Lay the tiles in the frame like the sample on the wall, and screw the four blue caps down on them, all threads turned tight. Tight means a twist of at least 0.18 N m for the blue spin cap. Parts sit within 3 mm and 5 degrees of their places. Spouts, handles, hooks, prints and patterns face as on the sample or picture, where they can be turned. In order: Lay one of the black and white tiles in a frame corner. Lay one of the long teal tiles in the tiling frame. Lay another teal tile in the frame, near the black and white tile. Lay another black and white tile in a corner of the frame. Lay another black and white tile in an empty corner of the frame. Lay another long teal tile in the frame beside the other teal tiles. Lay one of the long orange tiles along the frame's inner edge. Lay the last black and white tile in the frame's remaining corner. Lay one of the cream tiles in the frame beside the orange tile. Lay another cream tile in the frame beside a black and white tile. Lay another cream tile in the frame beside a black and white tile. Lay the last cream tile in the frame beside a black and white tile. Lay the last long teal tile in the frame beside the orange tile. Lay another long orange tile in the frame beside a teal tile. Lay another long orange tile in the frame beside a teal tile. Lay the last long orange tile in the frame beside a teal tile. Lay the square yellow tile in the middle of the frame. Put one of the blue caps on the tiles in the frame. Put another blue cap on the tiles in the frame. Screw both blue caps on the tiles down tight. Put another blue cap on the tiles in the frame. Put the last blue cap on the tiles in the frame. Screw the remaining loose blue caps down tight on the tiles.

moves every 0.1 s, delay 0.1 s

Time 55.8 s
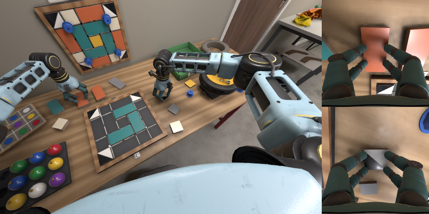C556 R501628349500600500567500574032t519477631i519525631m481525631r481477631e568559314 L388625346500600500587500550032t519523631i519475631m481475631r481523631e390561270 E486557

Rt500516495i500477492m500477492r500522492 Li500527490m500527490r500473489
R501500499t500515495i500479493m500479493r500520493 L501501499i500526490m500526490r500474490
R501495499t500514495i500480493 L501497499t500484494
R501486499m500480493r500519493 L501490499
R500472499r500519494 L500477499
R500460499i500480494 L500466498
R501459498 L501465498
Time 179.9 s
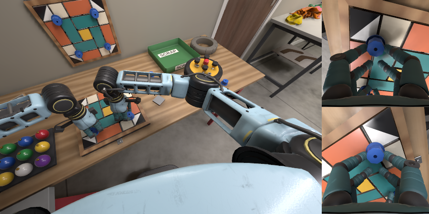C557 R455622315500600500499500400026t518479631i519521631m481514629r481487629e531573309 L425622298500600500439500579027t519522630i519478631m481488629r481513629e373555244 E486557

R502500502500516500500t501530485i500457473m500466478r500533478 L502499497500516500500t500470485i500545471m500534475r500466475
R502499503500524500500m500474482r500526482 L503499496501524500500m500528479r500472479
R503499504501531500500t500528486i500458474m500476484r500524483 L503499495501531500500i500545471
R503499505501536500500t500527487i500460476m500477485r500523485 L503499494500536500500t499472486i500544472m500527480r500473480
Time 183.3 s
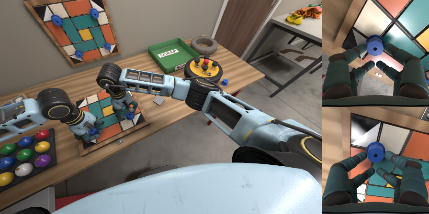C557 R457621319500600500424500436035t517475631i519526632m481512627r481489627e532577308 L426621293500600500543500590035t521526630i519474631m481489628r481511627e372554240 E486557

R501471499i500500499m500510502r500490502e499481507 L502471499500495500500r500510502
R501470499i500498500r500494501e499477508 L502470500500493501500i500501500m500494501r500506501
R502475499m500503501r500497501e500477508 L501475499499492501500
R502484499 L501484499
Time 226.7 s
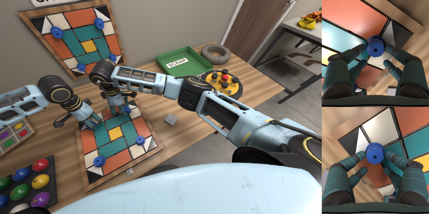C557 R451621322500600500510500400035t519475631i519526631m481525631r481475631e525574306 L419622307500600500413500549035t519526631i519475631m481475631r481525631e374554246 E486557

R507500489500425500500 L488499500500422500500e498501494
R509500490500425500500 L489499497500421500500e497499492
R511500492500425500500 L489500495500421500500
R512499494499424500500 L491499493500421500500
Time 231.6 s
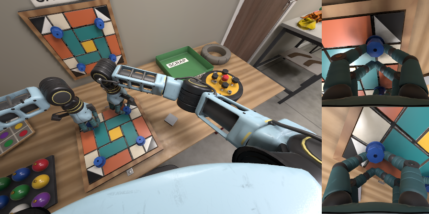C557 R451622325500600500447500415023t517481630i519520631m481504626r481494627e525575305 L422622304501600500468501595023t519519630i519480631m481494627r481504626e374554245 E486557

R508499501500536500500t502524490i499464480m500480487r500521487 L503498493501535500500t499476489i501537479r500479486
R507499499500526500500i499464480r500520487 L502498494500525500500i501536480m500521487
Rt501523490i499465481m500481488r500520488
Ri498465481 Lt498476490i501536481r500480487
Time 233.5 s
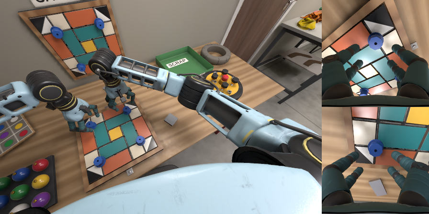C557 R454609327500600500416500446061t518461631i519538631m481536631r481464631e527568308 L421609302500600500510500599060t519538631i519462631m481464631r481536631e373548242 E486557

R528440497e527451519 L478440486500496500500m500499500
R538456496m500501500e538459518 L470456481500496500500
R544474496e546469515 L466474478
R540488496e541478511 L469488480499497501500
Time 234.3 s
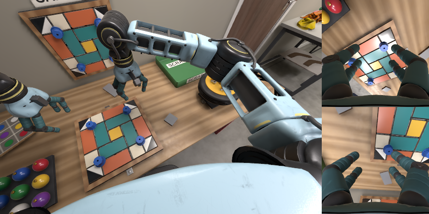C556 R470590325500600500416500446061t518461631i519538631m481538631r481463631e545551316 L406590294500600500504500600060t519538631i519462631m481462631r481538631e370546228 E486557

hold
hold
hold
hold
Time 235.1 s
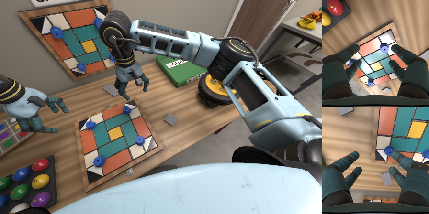C557 R471590325500600500416500446061t518461631i519538631m481538631r481463631e546550316 L405590294500600500504500600060t519538631i519462631m481462631r481538631e370546227 E486557

done
